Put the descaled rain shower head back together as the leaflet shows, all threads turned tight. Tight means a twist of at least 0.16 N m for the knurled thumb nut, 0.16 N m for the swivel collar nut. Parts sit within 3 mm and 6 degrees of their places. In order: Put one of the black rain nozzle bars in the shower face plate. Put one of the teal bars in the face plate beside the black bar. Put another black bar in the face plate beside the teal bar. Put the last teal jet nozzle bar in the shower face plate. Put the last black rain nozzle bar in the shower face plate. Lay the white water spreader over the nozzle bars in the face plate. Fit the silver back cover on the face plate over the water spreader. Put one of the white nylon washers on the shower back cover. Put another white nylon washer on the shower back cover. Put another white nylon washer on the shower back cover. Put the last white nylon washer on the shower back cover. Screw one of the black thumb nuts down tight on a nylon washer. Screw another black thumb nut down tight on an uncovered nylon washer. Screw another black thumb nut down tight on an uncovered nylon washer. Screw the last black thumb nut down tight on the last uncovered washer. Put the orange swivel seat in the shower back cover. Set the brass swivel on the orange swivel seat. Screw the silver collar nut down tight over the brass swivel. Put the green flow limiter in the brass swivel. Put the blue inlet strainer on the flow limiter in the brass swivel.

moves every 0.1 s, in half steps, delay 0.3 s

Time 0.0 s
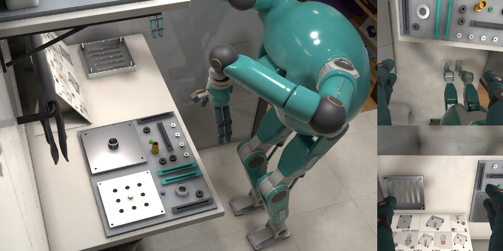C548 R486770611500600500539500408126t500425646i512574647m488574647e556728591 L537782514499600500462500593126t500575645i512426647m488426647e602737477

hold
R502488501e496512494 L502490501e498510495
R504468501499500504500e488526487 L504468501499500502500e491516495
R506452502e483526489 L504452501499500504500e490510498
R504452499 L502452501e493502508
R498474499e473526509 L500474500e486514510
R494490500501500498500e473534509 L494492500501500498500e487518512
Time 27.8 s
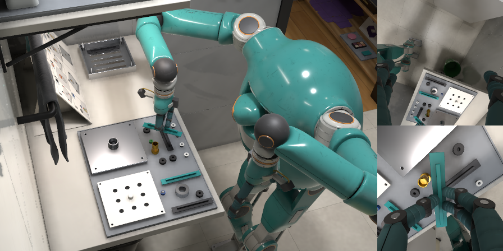C548 R499814537500600499537501593002t500491645i512511647m488509646e488764611 L557761432500600500423500436126t500575645i512426647m488426647e621731407

R443504609501570502500
R443506609503570501500
R443506609502570499500
R443508609500570500500
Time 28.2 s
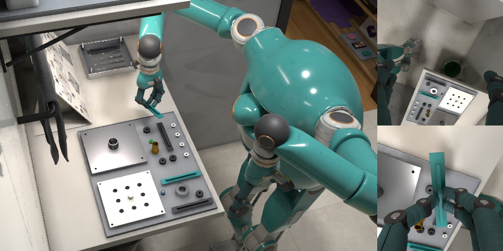C548 R487814560500600499579500561002t500491645i512511647m488509646e499758635 L557761432500600500423500436126t500575645i512426647m488426647e621731407

R443510609501570502500
R443510609503570501500
R443512609502572499500
R445514609500570500500
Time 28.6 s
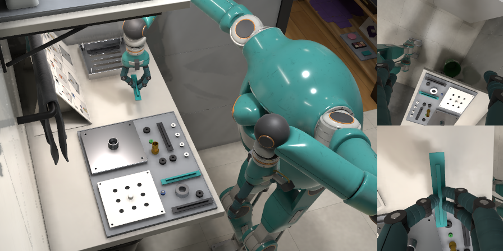C548 R475815584500600499599500513002t500491645i512511647m488509646e513750649 L557761432500600500423500436126t500575645i512426647m488426647e621731407

R445514607501570502500
R445516609503570501500
R445518607503570501500
R445522607501570502500
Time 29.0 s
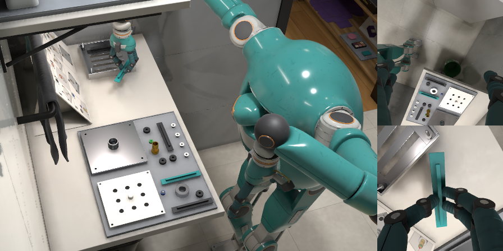C548 R463818608500600500592499461002t500491645i512511647m488509646e520745654 L557761432500600500423500436126t500575645i512426647m488426647e621731407

R446526604501570502500e482518492
R452528593501558502500
R464528567501534502500
R480528542502514499500
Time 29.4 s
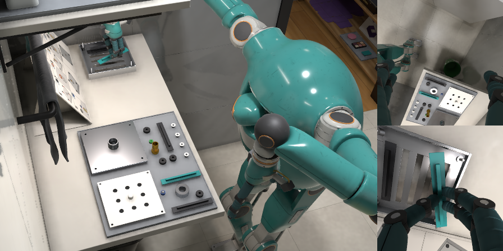C548 R451821631500600500560500420002t500491645i512511647m488509646e520747654 L557761432500600500423500436126t500575645i512426647m488426647e621731407

hold
hold
R500498500501500502500
hold
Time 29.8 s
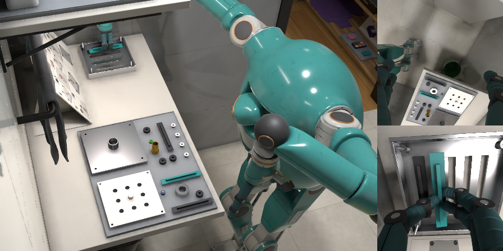C548 R443828647500600500534500406002t500491645i512511647m488509646e516752652 L557761432500600500423500436126t500575645i512426647m488426647e622731407

hold
R499512498499502498500
R497524499
R497530499
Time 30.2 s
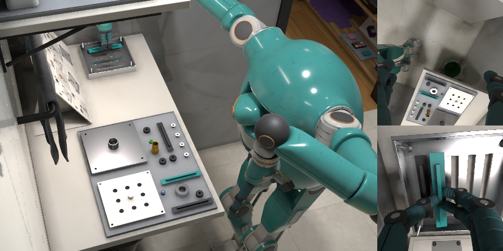C548 R443828647500600500533500406002t500491645i512511647m488509646e516753652 L557761432500600500423500436126t500575645i512426647m488426647e622731407

R499526498
R500514500
hold
R500500500
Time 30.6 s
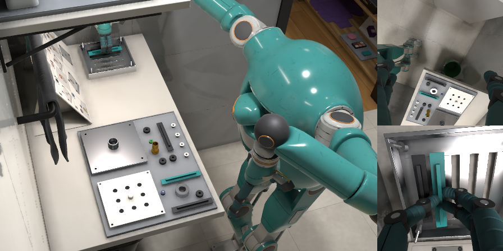C548 R442833647501600500533499405002t500491645i512511647m488509646e514755651 L557761432500600500423500436126t500575645i512426647m488426647e622731407

hold
Rt500507498i500492497m500494498
Rt500502499i500497499m500498499
Rt500499500i500501500m500501500
Rt500498500i500503500m500502500
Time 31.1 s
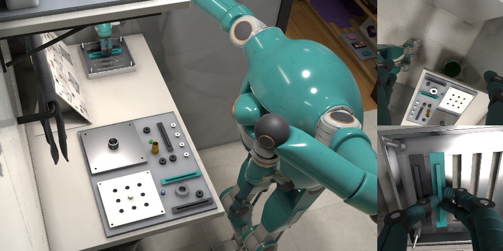C548 R442834647500600500533500405002t500491645i512511647m488509646e514756651 L557761432500600500423500436126t500575645i512426647m488426647e622731407

R500496500t500497500i500504500m500503500
R500480500m500503500
R502464495499498498500t500498500m500502500
R516458470499486498500t500498500
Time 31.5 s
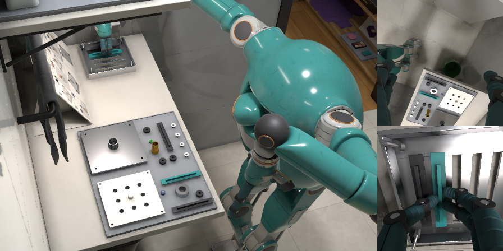C548 R442834647501600500533500405005t500489645i512512647m488511646e514756651 L557761432500600500423500436126t500575645i512426647m488426647e622731407

R534462442500474500500m500501500
R550472417500464500500
R558480401498456501500t500499500i500500499
R561486395498454501500
